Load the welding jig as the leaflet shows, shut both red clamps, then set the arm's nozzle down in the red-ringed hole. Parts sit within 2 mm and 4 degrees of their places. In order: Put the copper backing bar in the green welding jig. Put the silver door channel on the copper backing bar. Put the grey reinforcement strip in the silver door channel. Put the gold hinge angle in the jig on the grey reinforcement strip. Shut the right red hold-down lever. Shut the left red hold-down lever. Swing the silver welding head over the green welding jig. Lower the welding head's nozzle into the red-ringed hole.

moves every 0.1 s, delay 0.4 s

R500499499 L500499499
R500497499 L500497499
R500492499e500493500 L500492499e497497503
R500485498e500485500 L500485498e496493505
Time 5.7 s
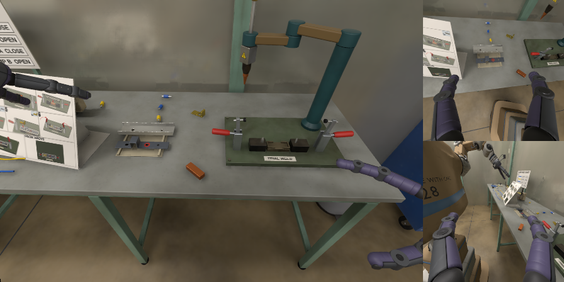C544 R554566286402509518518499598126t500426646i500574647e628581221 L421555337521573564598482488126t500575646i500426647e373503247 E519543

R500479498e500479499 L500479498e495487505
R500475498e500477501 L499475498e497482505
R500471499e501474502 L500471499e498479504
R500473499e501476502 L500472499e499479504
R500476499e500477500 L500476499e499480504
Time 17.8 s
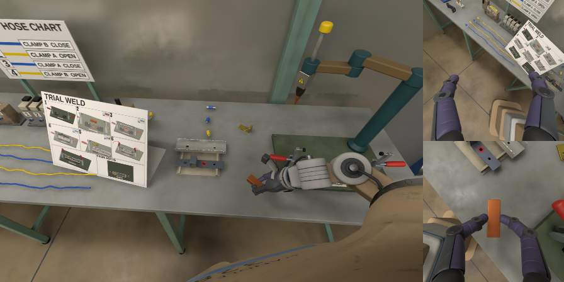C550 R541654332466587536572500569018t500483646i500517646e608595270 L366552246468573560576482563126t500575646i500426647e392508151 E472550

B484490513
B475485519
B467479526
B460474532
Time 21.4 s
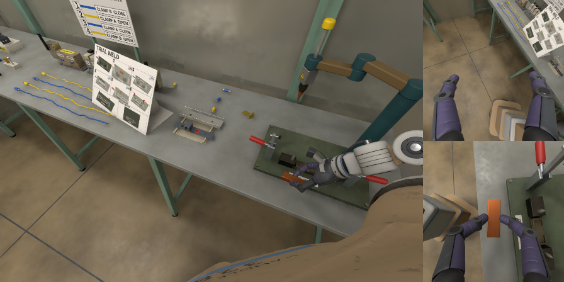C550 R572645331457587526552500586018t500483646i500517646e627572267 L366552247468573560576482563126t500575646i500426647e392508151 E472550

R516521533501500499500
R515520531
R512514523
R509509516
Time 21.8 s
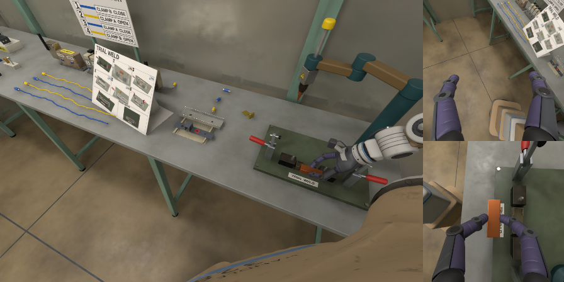C550 R588648341453586520541501591018t500483646i500517646e628567278 L366552246468573560576482563126t500575646i500426647e392508151 E472550

R505505509
R503502505
hold
hold
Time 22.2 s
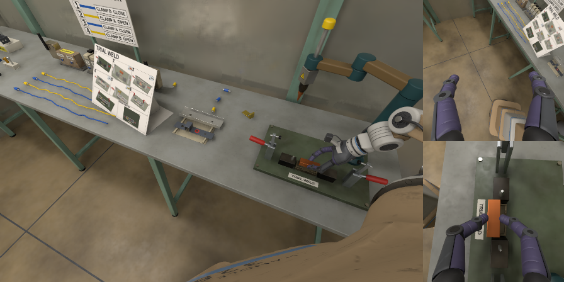C550 R594657354453586520541501591018t500483646i500517646e622568292 L366552246468573560576483563126t500575646i500426647e392508151 E472550

hold
hold
hold
R499497498
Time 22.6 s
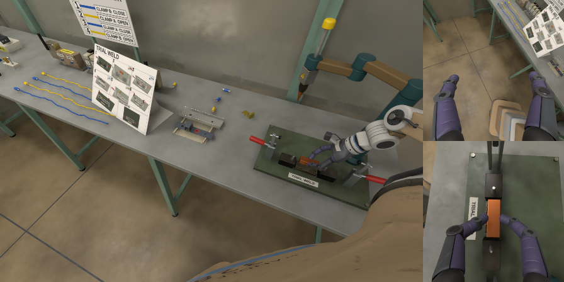C550 R595659357454586521541500591018t500483646i500517646e620569296 L366552246468573560576483563126t500575646i500426647e392508151 E472550

hold
hold
hold
R500500498502500497500
R500503497504500495500
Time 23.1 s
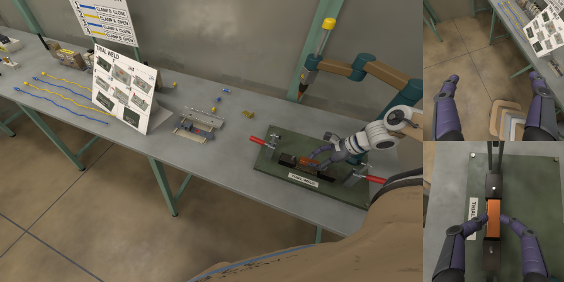C550 R595659357454586521541500591018t500483646i500517646e620569296 L366552246468573560576483563126t500575646i500426647e392508151 E472550

R500503496506500492500
R499501496508500491500
R499500497508500491500
R499500498506500494500
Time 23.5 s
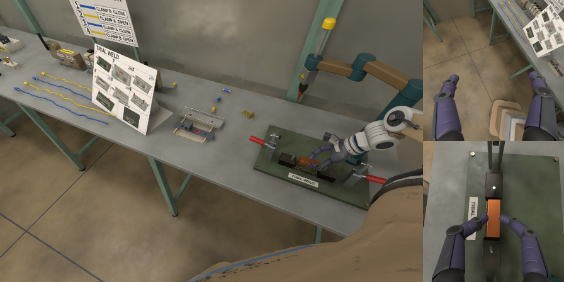C550 R595659356456587522541498591018t500483646i500517646e620569295 L366552246468573560576483563126t500575646i500426647e392508151 E472550

R499501499503500497500
R500503499
R500502499
R499501499
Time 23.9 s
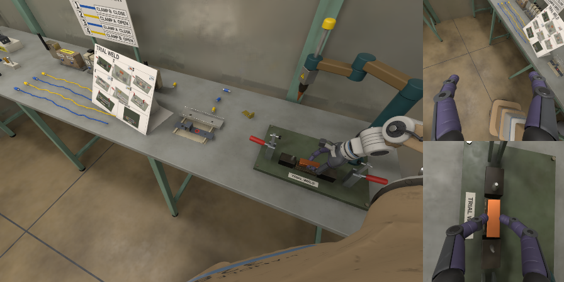C550 R595661356467589531540484590018t500483646i500517646e623570288 L366552246468573560576483563126t500575646i500426647e392508151 E472550

R498499500501500501500
R497499501502500502500
R498500499502500505500
R499501497503500507500
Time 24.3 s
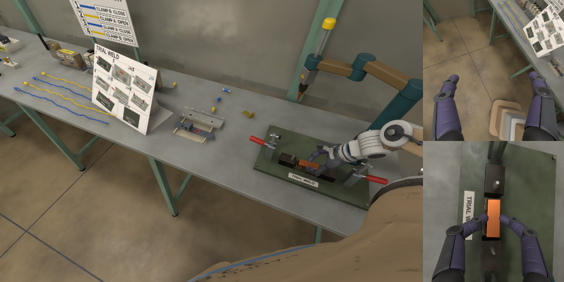C550 R595662356468589532540482590018t500483646i500517646e623571286 L366552246468573560576483563126t500575646i500426647e392508151 E472550

R499500495
R499499493501500502500
R499499495496500503500
R500500497490500505500
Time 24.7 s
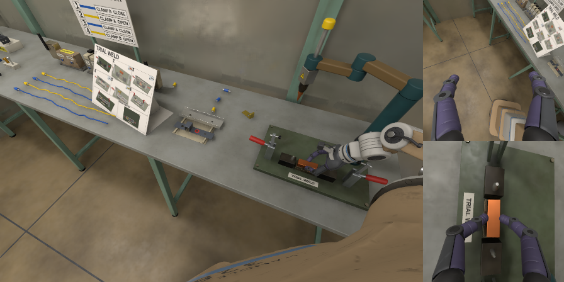C550 R595663356464587534541482590018t500483646i500517646e623573286 L366552246468573560576483563126t500575646i500426647e392508151 E472550

R501501499487500506500
R501501500487500505500
R501501500492500503500
R501500499
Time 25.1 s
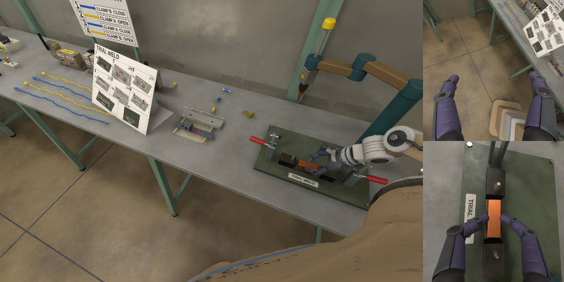C550 R595663355460586533542485590018t500484645i500519647e623573285 L366552246468573560576483563126t500575646i500426647e392508151 E472550

R501500499i500470485
R501500500
hold
hold
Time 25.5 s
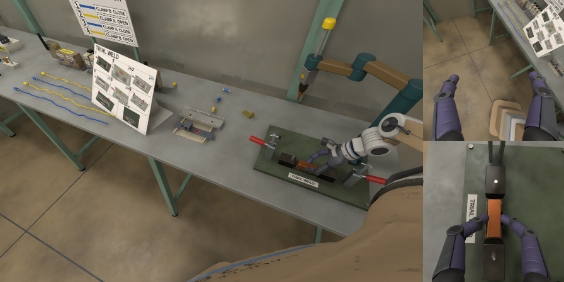C550 R595665356455587521542500591018t500484645i500518647e618573296 L366552246468573560576483563126t500575646i500426647e392508150 E472550

hold
hold
Rt500509497i500485495
R500498499t500501500i500499500
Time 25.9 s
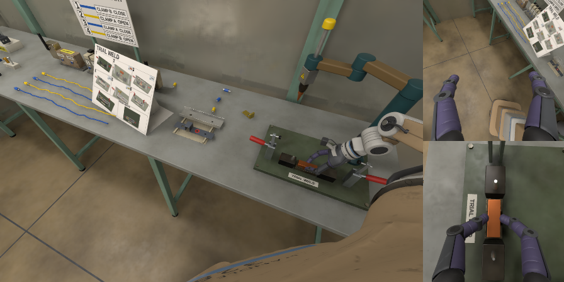C550 R595665356455587521542500591017t500484645i500518646e617573297 L366552246468573560576483563126t500575646i500426647e392508151 E472550

Rt500498500i500502500
Rt500496500i500504500
Rt500492500i500507500
R500497499t500492500i500507500
R500488498t500495500i500504500
R500477497
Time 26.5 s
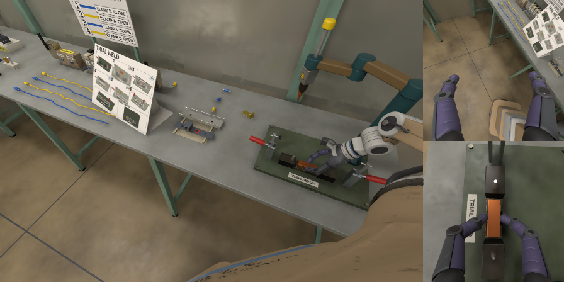C550 R595665356455587521542500591022t500481646i500520647e617573297 L366552246468573560576483563126t500575646i500426647e392508151 E472550

R499470497
R498468495
R494470488
R490472479500499501500
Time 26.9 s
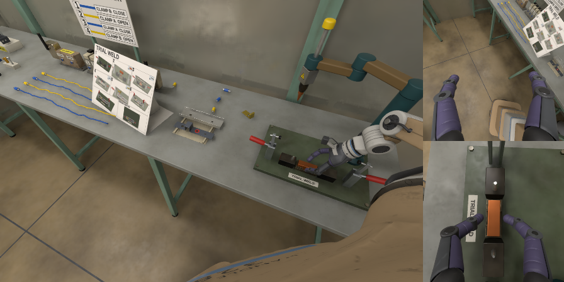C550 R595663356455587521542500591036t500474646i500526647e618572296 L366552246468573560576483563126t500575646i500426647e392508151 E472550

R485474467
R481476460t500494500i500506500
R480475461t500483500i500517500
R479473468
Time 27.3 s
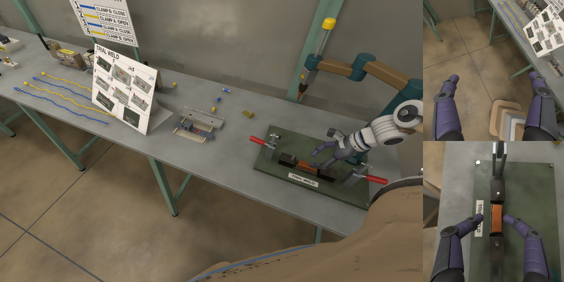C550 R594650353455587521542500591036t500473646i500526647e624566291 L366552246468573560576483563126t500575646i500426647e392508151 E472550

R475466478
R471460488e504491497
R470457497
R473460502
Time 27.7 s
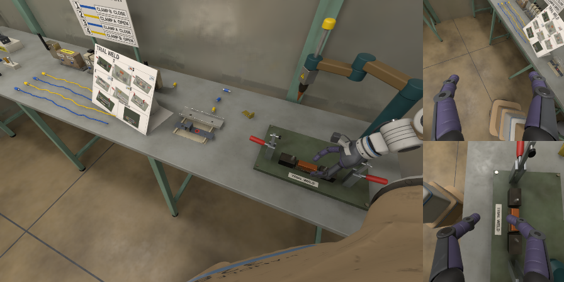C550 R586640339455587521542500591056t500463646i500536647e629565275 L366552247468573560576483563126t500575646i500426647e392508151 E472550

R479468504
R487479503
R494489501500499500500
hold
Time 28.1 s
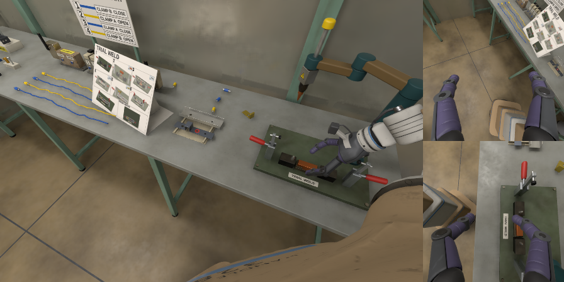C550 R575624335455587521542500591069t500457646i500543647e631562272 L366552246467573560576483563126t500575646i500426647e392508151 E472550

hold
hold
hold
hold
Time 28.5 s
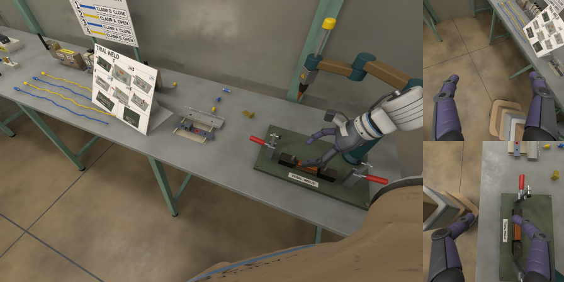C550 R571616336455587521542500591070t500457646i500543647e631559278 L366552246468573560576483563126t500575646i500426647e392508151 E472550

R500499500
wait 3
B502500502
B507499507
B515497515
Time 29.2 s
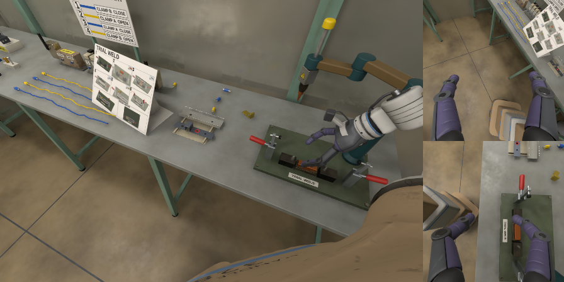C550 R570617336455587521541500591070t500457646i500543647e631559278 L366552246468573560576483563126t500575646i500426647e392508151 E472550

B524496523
B532495529
B539495536
B543494541
B548494546
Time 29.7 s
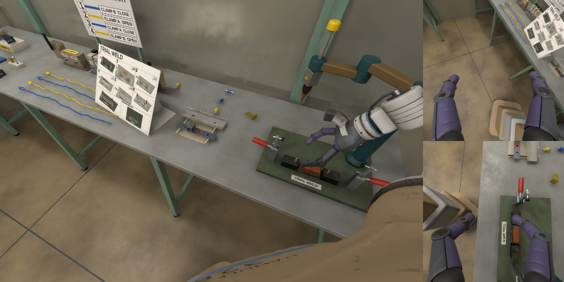C550 R570616336455587521541500591070t500457646i500543647e630559279 L366552247467573560576482563126t500575646i500426647e391508152 E472550

B551494547
B552494548
B550493547
B549493546
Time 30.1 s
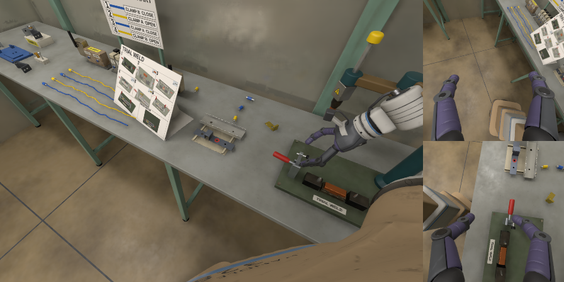C550 R570617336455587521541500591070t500457646i500543647e630559278 L366552247468573560576483563126t500575646i500426647e392508151 E472550

B545494542
B539495537
B533496532
B526496525
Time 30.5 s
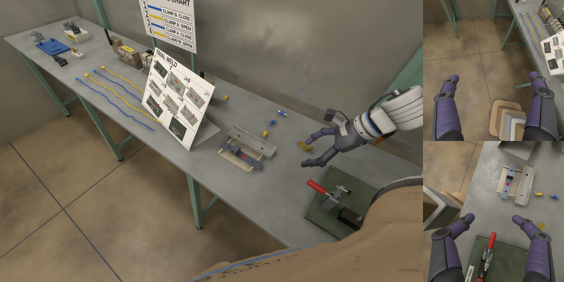C550 R570617336455587521541500591070t500457646i500543647e631559278 L366552246468573560576483563126t500575646i500426647e392508151 E472550

B517497516
B508499508
hold
hold
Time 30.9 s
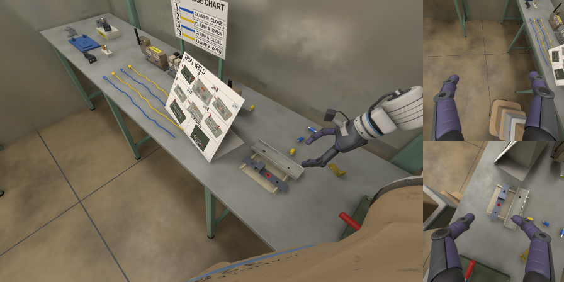C550 R571617336455587521541500591070t500457646i500543647e631559277 L367552246468573560576483563126t500575646i500426647e392508150 E472550

hold
hold
hold
hold
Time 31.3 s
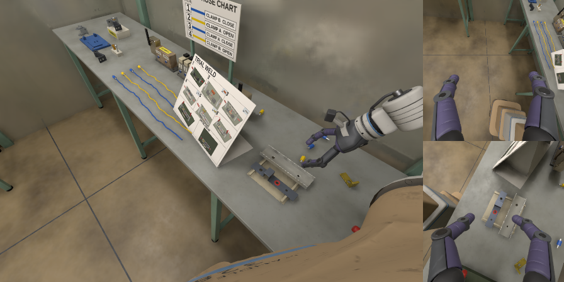C550 R571617335455587521541500591070t500457646i500543647e631559277 L367552246468573560576483563126t500575646i500426647e392508150 E472550

hold
hold
R503504502501504501500
R506512507501508502500
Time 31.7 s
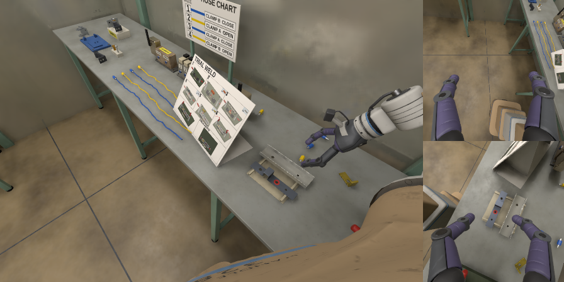C550 R570617336455587521541500591070t500457646i500543647e631559278 L366552247468573560576482563126t500575646i500426647e392508151 E472550

R511524515501511502500
R515535521502512502500
R517542524502513502500e490526495
R515545524502512502500e487530498
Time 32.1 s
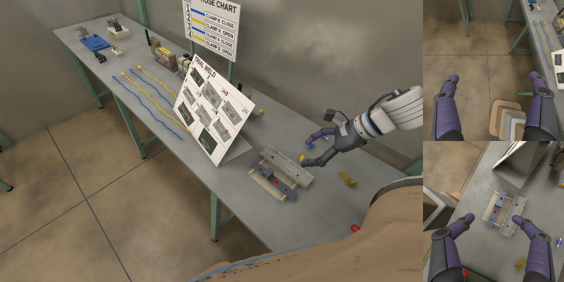C550 R571617336455587521542500591070t500457646i500543647e631560277 L366552246468573560576483563126t500575646i500426647e392508151 E472550

R512546523502511502500
R510546521502510502500
R506542518502510501500
R502538514502509501500
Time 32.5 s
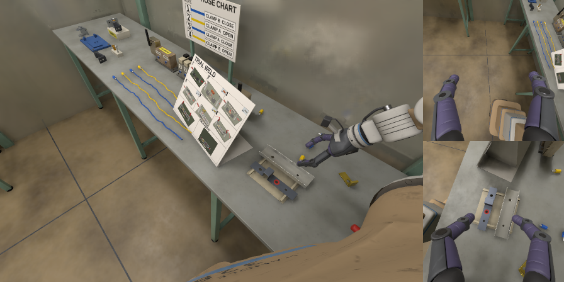C550 R575628343456585529555500583070t500457646i500543647e629566275 L366552246468573560576482563126t500575646i500426647e392508151 E472550

R500527509502506500500
R499517505
R499508502501501500500
R499504501501501500500
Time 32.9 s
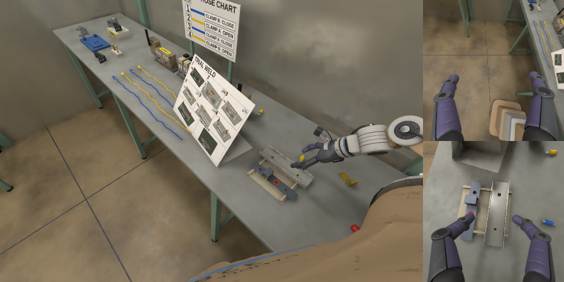C550 R580650354458583537568501573070t500457646i500543647e623577277 L366552246468573560576483563126t500575646i500426647e392508151 E472550

hold
hold
hold
R498506501500501500500
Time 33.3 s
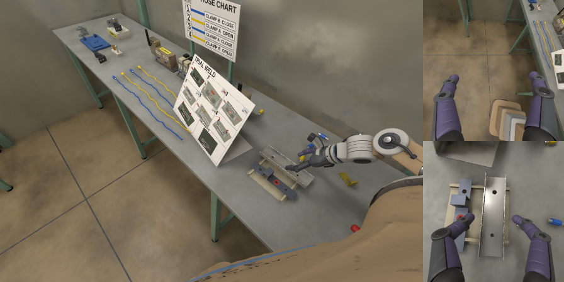C550 R580658357460582541572500570070t500457646i500543647e619582278 L366552246468573560576483563126t500575646i500426647e392508151 E472550

R496514503500502500500
R495519504
R495519505t500501500i500499500
R495516504t500505500i500493500
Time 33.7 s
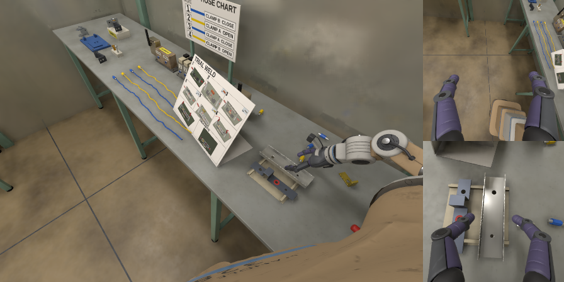C550 R580659357461582542572500569070t500457646i500543647e618583278 L366552246468573560576483563126t500575646i500426647e392508151 E472550

R496512503i500495500
R498507502t500512500i500488500
R499503501t500503500i500495500
Rt500508499i500487498
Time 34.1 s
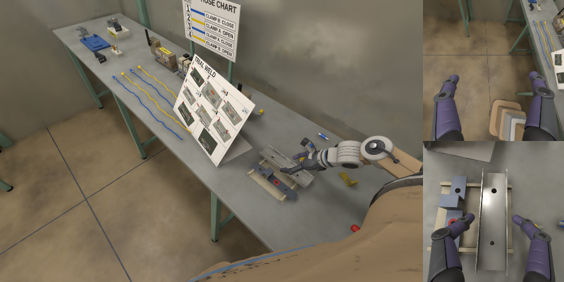C550 R578667359461582542573500568069t500457646i500543647e614587280 L366552246468573560576483563126t500575646i500426647e392508151 E472550

R500500499t500513497i500480495
Rt500516496i500477494
Rt500518496i500476494
R500497499
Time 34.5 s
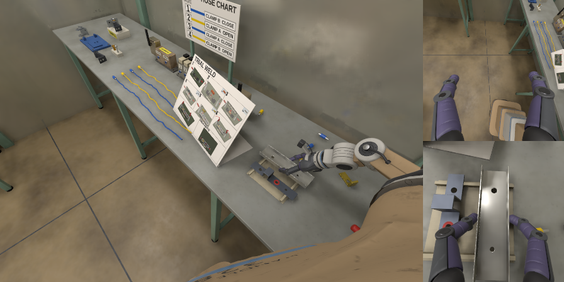C550 R577670361461582542573500568054t500464646i500535647e612589282 L366552246468573560576482563126t500575646i500426647e392508151 E472550

R500486499
R500472499
R500459500
R501451499
R499446497500498501500
R497443494500496501500e520472502
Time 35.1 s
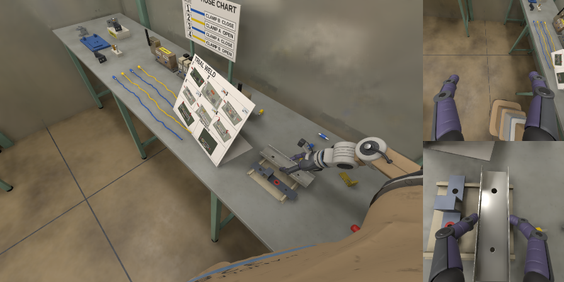C550 R577669360461582542574500568052t500466646i500534646e612589281 L366552246468573560576483563126t500575646i500426647e392508151 E472550

R494442490500494500500
R491444485500492500500
R489444482500492501500
R488445480500492501500
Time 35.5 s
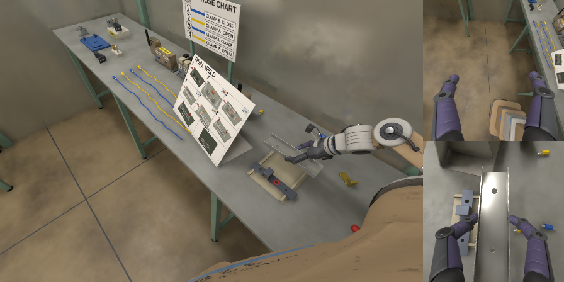C550 R577648360461582542573500569052t500466646i500534646e619581280 L366552246468573560576483563126t500575646i500426647e392508151 E472550

R487446478500491500500e512472502
R487451478499490500500e512470503
R489461481499490500500e509474504
R493474487499492501500e504485504
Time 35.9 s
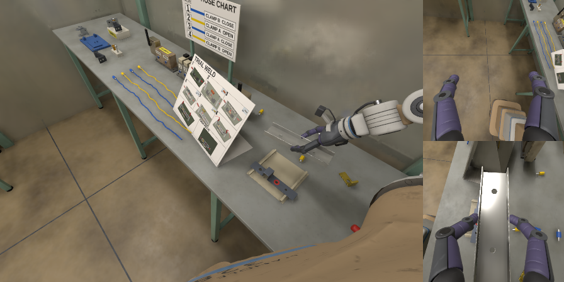C550 R573625353457582538566500575052t500466646i500534646e626571279 L366552246468573560576483563126t500575646i500426647e392508151 E472550

R496486493e502492502
R498493497500498501500
hold
R500498499
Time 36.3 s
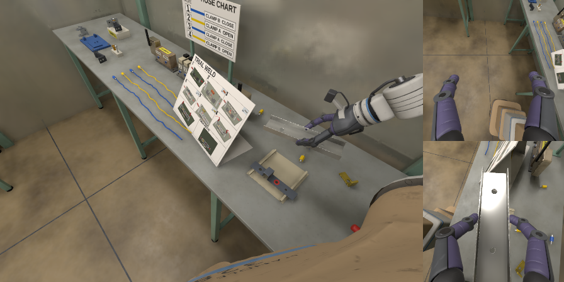C550 R568608346453582532556499583052t500466646i500534646e630561280 L366552246468573560576483563126t500575646i500426647e392508151 E472550

hold
B495501498
B486503494
B475505489
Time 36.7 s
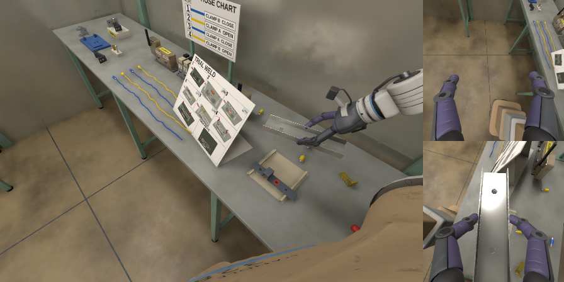C550 R567606345451582530553500585052t500466646i500534646e630559281 L366552246468573560576483563126t500575646i500426647e392508151 E472550

B465507485
R501497495 B455509481
B447511478
B441512475
B435514473
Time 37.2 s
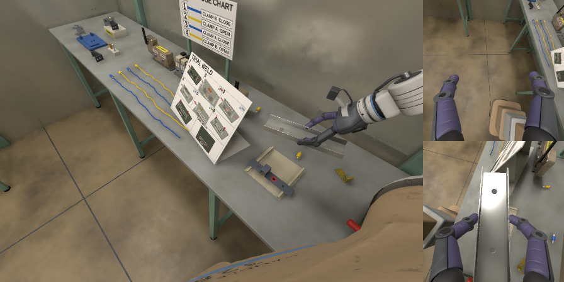C550 R568606344451582530553500585052t500466646i500534647e632559276 L367552246468574559576483563126t500575646i500426647e393508147 E472550

B431515471
B430515470
B431514471
B433514472
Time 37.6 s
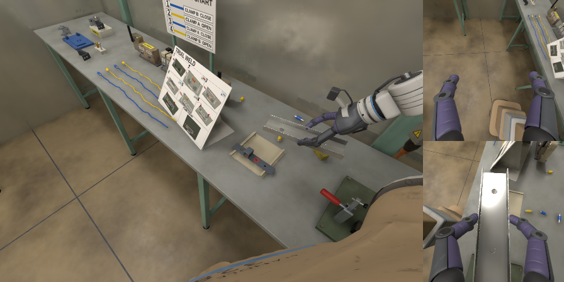C550 R568606344451582530553500585052t500466646i500534646e630559280 L367552246467573560576483563126t500575646i500426647e392508150 E472550

B436514473
B443512476
B448511478
B458509482
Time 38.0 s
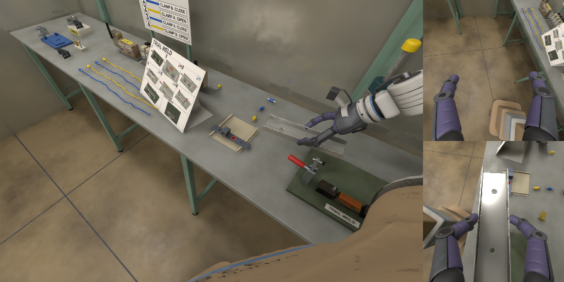C550 R567606345451582531553500585052t500466646i500534646e630559281 L366552246467573560576483563126t500575646i500426647e392508151 E472550

B468507486
B478504491
B488502495
hold
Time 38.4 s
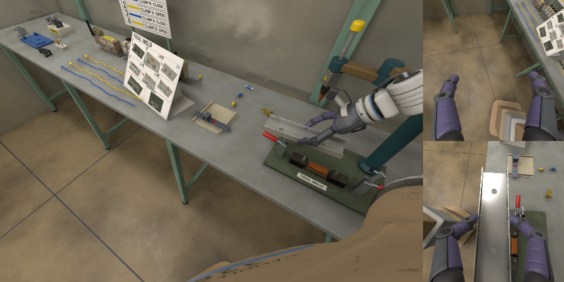C550 R567606345451582531553500585052t500466646i500534646e631559278 L366552247468573560576483563126t500575646i500426647e392508150 E472550

hold
hold
hold
hold
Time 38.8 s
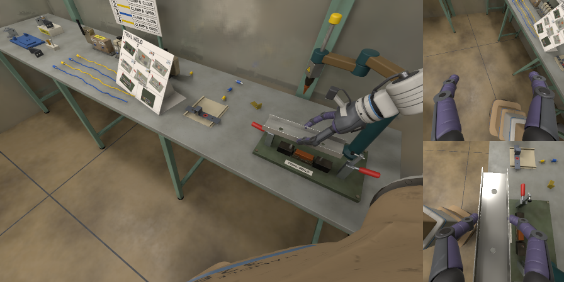C550 R567606345451582531553500585052t500466646i500534646e630559282 L366552247468573560576482563126t500575646i500426647e391508153 E472550

R504508497
R508521497
R513534497
R517542498
